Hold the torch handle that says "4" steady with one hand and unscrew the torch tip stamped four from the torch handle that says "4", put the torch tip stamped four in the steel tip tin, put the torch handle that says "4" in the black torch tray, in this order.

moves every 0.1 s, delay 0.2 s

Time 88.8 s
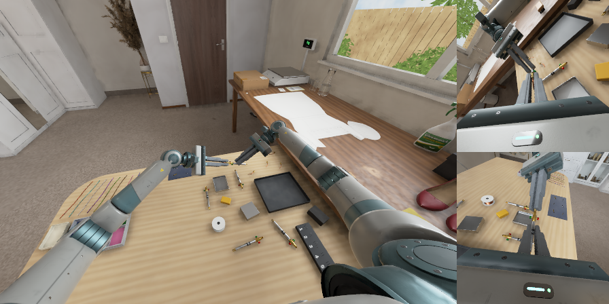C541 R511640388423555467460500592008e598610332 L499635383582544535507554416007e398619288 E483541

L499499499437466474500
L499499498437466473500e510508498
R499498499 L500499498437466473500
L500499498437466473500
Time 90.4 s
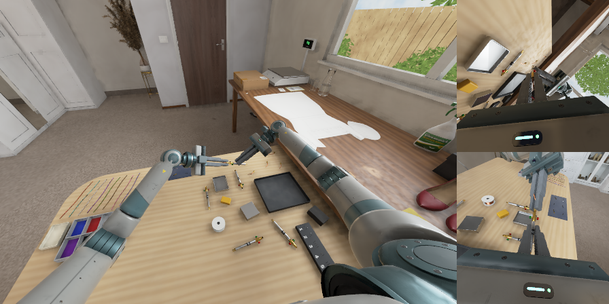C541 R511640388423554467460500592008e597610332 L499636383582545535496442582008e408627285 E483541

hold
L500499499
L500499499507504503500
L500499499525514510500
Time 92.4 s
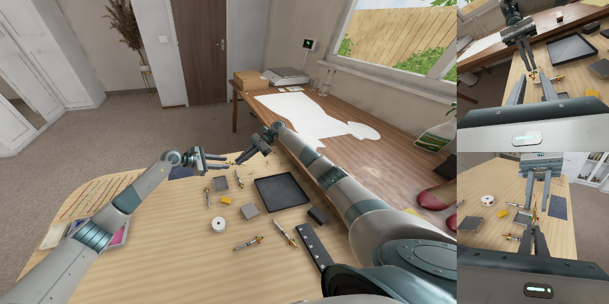C541 R511640388423555467460500592008e597610332 L499636383582544536523531408021e399619288 E483541

hold
L500498499501501501500
hold
hold
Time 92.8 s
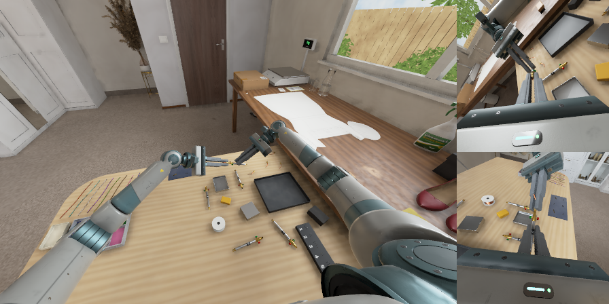C541 R511641388423555467460500592008e597610332 L499636383582544536505557418008e398619288 E483541

hold
L499499498481489491500
L499499498461479483500
L500499498445470476500
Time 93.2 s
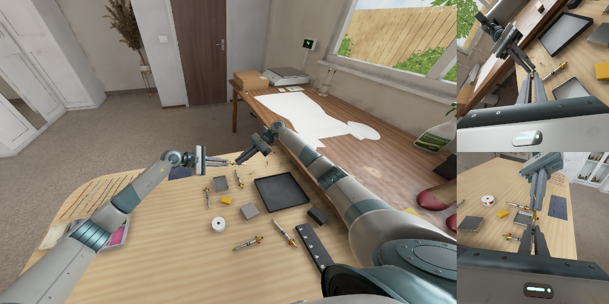C541 R511640388423555467460500592008e597610332 L499635383582545536505557418008e398619288 E483541

L500499499439467474500
L500499499437466474500e509507499
L500499499437466473500
L499499499437466473500
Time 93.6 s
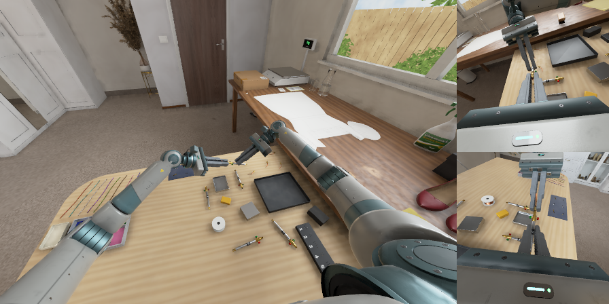C541 R511640388423555467460500592008e597610332 L499636383582544536536508407008e399620288 E483541

L499499499437466473500
L499499498437466473500
L500499498437466473500
L500499498437466473500
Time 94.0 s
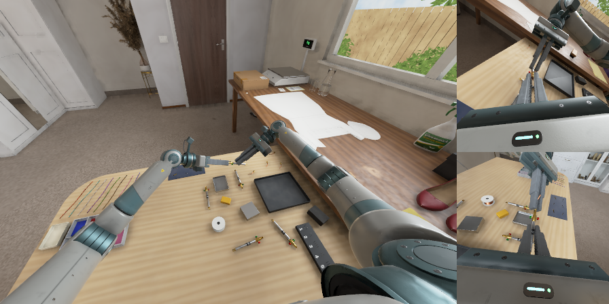C541 R511640388423555467461500592008e597610332 L499635383582545536557438446008e402622287 E483541

L500498499437466473500
L500498499437466473500
L500499499437466473500
L500499499444471476500
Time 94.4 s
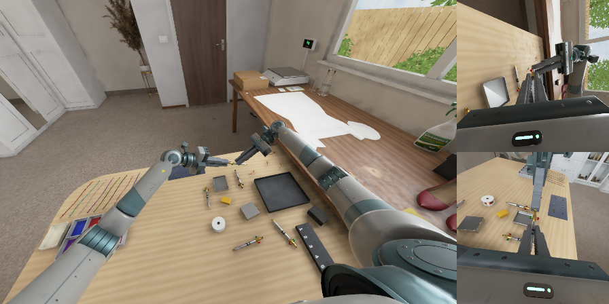C541 R511640388423555467460500592008e597610332 L499635383582545535539411522008e404624286 E483541

L499499499462480484500
L499498498480490492531
hold
hold
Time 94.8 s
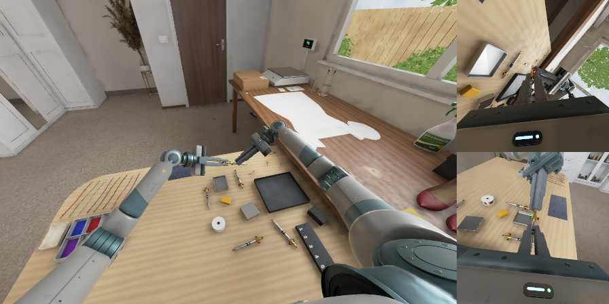C541 R511640388423555467460500592008e598609332 L499635383582544535500438579008e407626286 E483541

hold
L500499499508504503500
L500499499526514510500
L500499499544524518500
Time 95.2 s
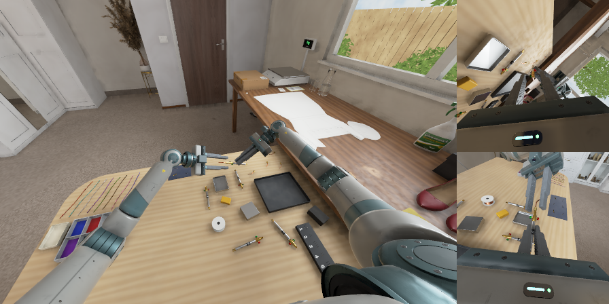C541 R511640388423555467460500592008e597610332 L499635383582545535496444583039e407626285 E483541

L499499499556531524500e495494503
L499499499561533526500
L499499499563534526500
L500499499564534526500
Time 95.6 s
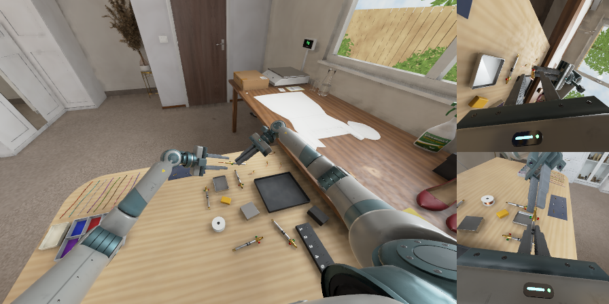C541 R511640388423555467460500592008e597610332 L499635383582545535521419554039e405625286 E483541

L500499499564534526500
L499498499564534526500
L499498499563534527500
L499498499563534527500
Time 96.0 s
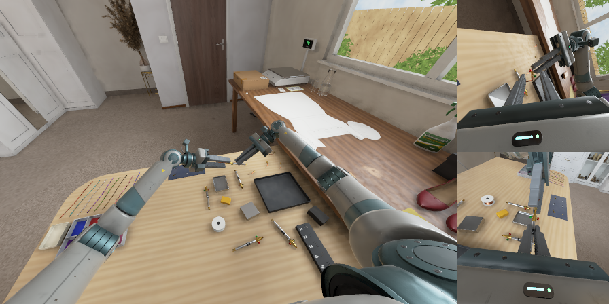C541 R511640388423555467460500592008e597610332 L499635383582545535554418479039e403623287 E483541

L500499498563534527500
L499499498563534526500
L499499499563534526500
L499499499563534526462
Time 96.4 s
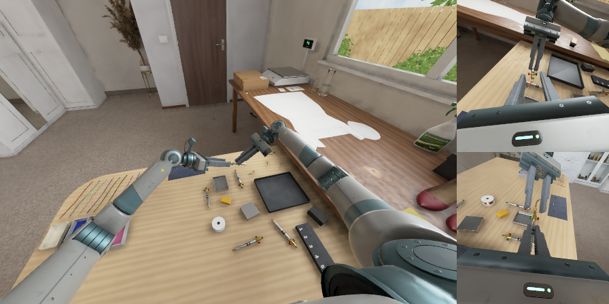C541 R511640388423555467460500592008e597610332 L499635383582545536550474417039e400621288 E483541

L500499499551528522500
L500499498532518514500
L500498499515508506500
hold
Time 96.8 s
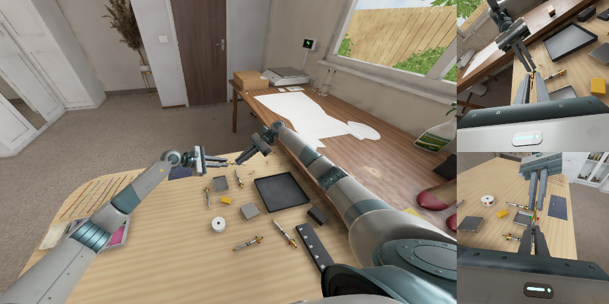C541 R511640388423555467460500592008e598610332 L499635383582544536514545412008e398619288 E483541

hold
hold
L500499499497498499500
L500499499480490492500
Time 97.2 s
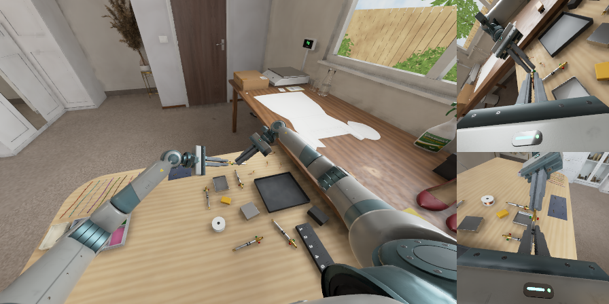C541 R511640388423555467460500592008e598610332 L499635383582544536505557418008e398618288 E483541

L500499499462479484500
L499499499446471477500e508507498
L499499499440467474500
L499499499438466473500
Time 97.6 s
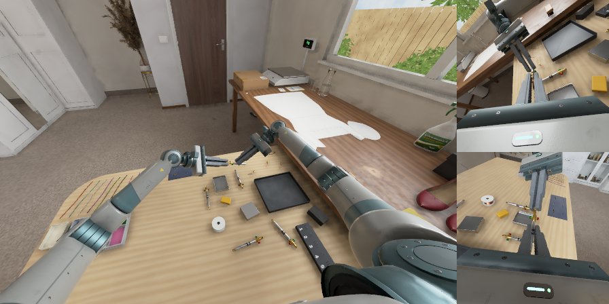C541 R511640388423555467460500592008e598610332 L499635383582545536521534408008e398619288 E483541

L499499498437466473500
L499499498437466473500
L500499498437466474500
L500499498437466474500
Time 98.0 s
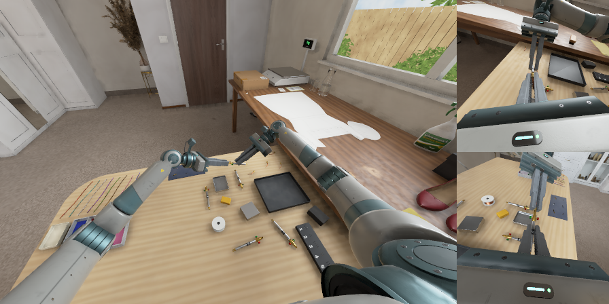C541 R511640388423555467460500592008e597610332 L499635383582545535553461425008e400621287 E483541

L499498498437466474500
L499498498437466473500
L498498498437466473500
L498498498436466473500
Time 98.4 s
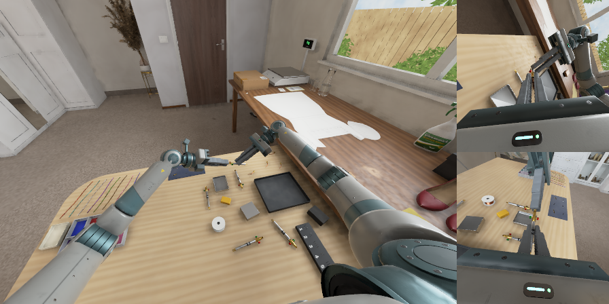C541 R511640388423554466460500592008e597610332 L498635383582545535550414492008e402623287 E483541

L498497498436466473500e512508498
L498498498444470476500
L499498498462480484500
hold
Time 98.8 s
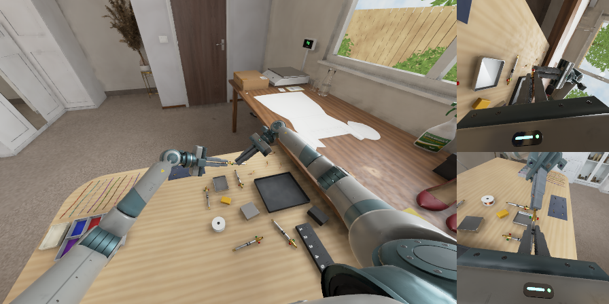C541 R511640388423555467460500592008e597610332 L498635382583545535512426566008e405625286 E483541

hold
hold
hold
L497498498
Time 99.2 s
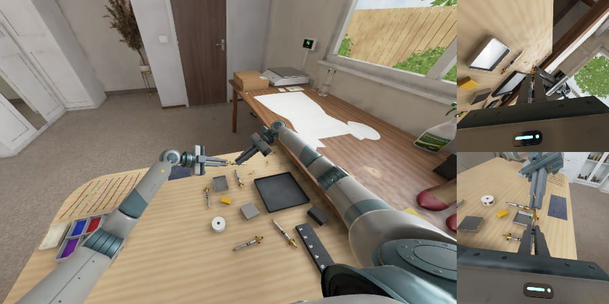C541 R511641388423555467460500592008e597610332 L498635382583545535496443582008e407627285 E483541

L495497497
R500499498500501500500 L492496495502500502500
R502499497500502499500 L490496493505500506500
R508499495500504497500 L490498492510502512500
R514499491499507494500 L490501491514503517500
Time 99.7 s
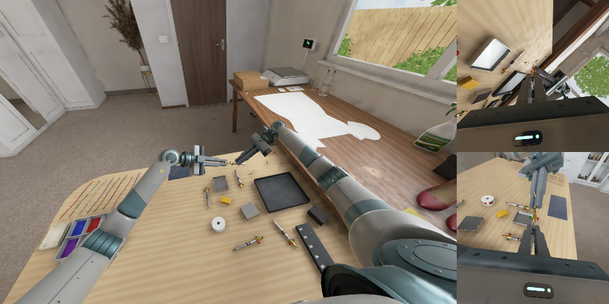C541 R511640388423555467460500592008e597610332 L497635382582545535496443582008e406627285 E483541

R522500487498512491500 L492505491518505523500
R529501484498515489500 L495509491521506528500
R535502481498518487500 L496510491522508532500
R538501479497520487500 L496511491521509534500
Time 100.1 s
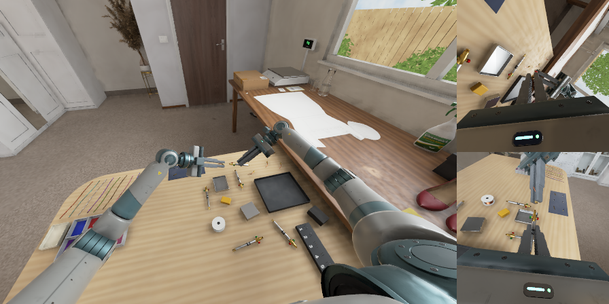C541 R515641386424559472467503594008e604609329 L494635379575553539508433574008e401625284 E483541

R540501478497521487500 L495511491519511535500
R540501478497522487500 L495511491518512535500
R541501479498522488500 L495510491516513536500
R540501479499523488500 L496510490514513536500
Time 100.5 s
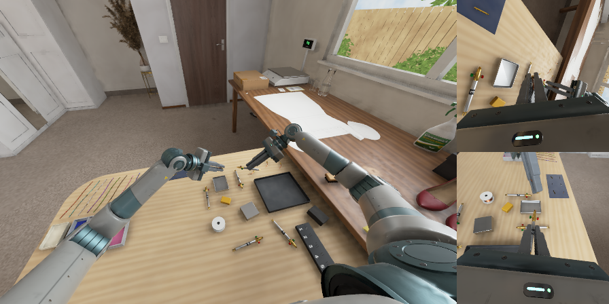C541 R526642380429569486489509599008e621606319 L493639377557567547541427555008e398620287 E483541

R541500478499523489500 L496509490512514537500
R541500478499523490500 L495509490510514537500
R541500478500524491500 L494509489508515537500
R540500479500523492500 L494509489506516537500
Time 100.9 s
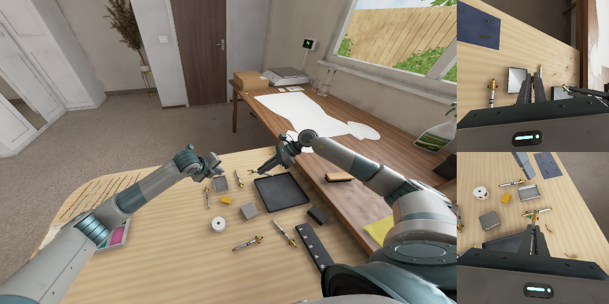C541 R540643374438578502516510598008e637597307 L492643374535578552574443535008e400613294 E483541

R537499480501522493500 L494508490504515535500
R533498482501519494500 L495506491502513531500e522473524
R525499486501515495500 L496504493501510524500e519478519
R517499489500511496500 L497503495500507517500
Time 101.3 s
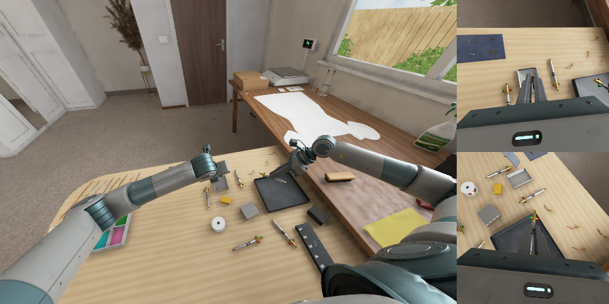C541 R553643367448584518542507590008e649582297 L490646371512583555596476516008e405604302 E483541

R509499494500506498500
L499500498
hold
hold
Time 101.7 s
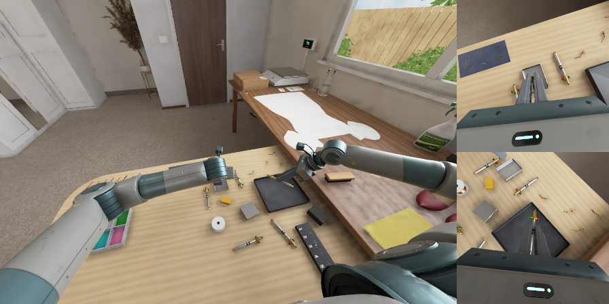C541 R560643364455586525555504583008e654571292 L489648370498583555600499506008e410599307 E483541

L500501499500500500500
L500504501
L500508503
L500512505
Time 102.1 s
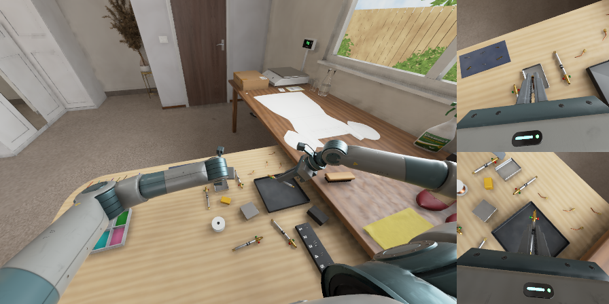C541 R560643364455586526556504583008e654570292 L489648369497584555600500506008e410598307 E483541

L500516508
L500519509
L499519509
L500518508
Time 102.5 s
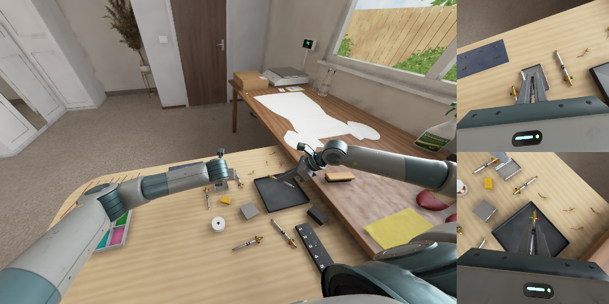C541 R560643364455586525555504583008e654570292 L489652372497584554600500506008e411600307 E483541

L500514506
L500509504
L499504502
hold
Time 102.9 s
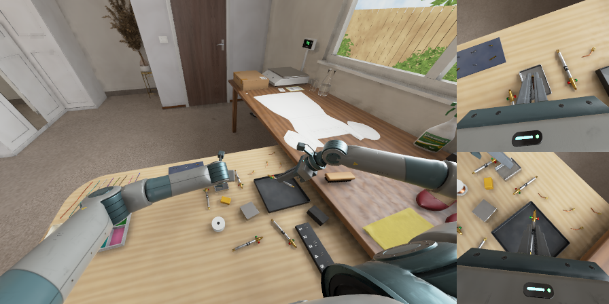C541 R560643364455586525555504583008e654570292 L489658374497584555600500506008e412603306 E483541

hold
hold
L500499499500500500513
hold
hold
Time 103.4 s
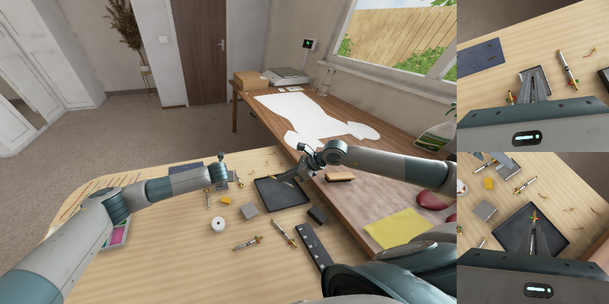C541 R560643364455586525555504583008e654570292 L489659375497584555600500506008e413603306 E483541

hold
hold
hold
R501499498501501500500 L499496498
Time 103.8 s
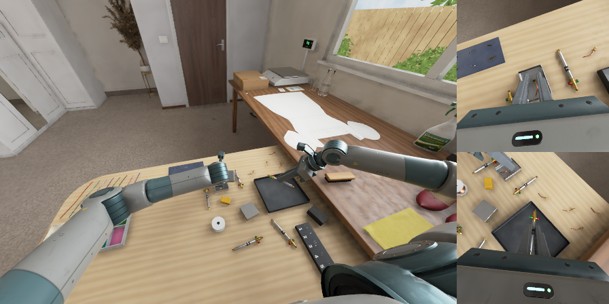C541 R560643364455586525555504583008e654570292 L489659375497584555600500506021e413603306 E483541

R502500496501503499500 L499492497
R505501494501504499500 L499486495
R507503492501506498500 L500480493500500500520
R509504491501508498500 L500472490499499500500
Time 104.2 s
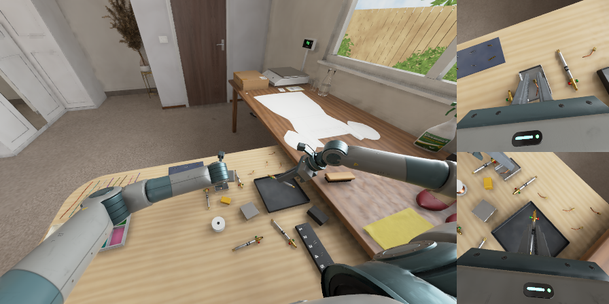C541 R560643363456586526556504583008e654569292 L489659375497584555600500506021e412603306 E483541

R510505489501509498500 L501465487498498500500
R510505489501509498500 L501460485496496500500
R509505489501508499500 L501460485495496500500e507477513
R507503491501506499500 L501466487495496501500e506472514
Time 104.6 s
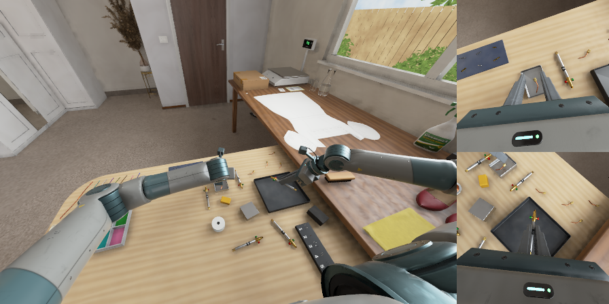C541 R563645361460586531563502578008e655565290 L489651372497584554600500507041e412600307 E483541

R505502493501504499500 L501474490496496501500e504469514
L500484493e503477510
Le501487505
hold
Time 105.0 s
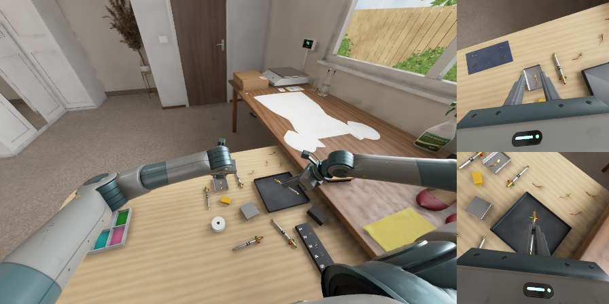C541 R566646358463586534568500573008e656559289 L490640368494587550599500511041e413592311 E483541

hold
hold
hold
R499502499 L500499499
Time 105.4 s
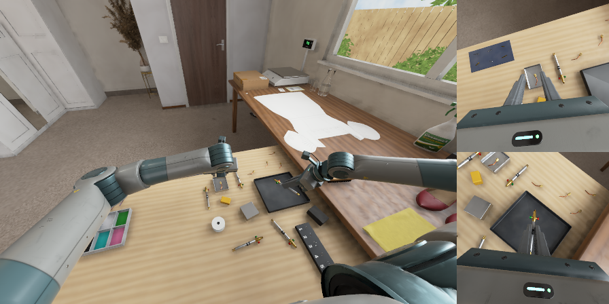C541 R566647358464587535569499572008e656559289 L490638367493587548599501512041e413589313 E483541

R499505500
R498511501
R497516502501500501500
R496520502
R496522503
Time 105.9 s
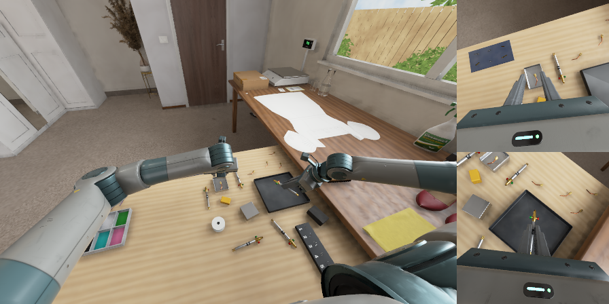C541 R566649359464587535569500573008e656561289 L490638367493587548599501512041e413589313 E483541

R496519502
R498516501
R498510500
R499506499
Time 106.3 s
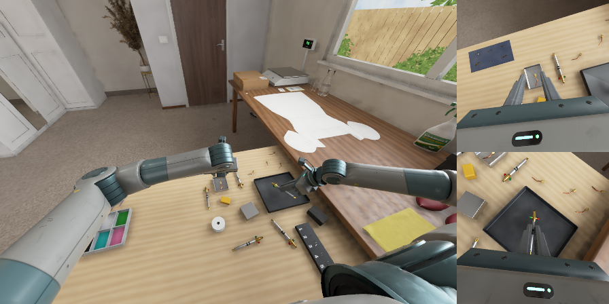C541 R565656360463586535569500573008e655569289 L490638367493587548599501512041e413589313 E483541

hold
hold
hold
hold
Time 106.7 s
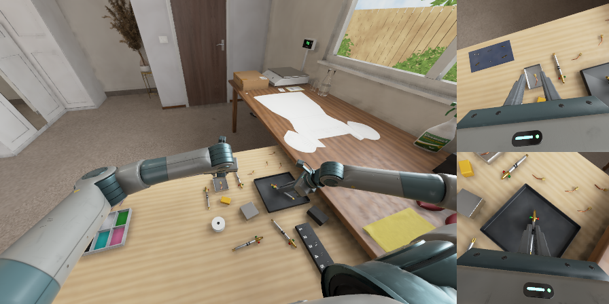C541 R564659360463586535569500573008e655572289 L490638367493587548599501512041e413589313 E483541

R500499499500500500526
hold
hold
hold
R500497499
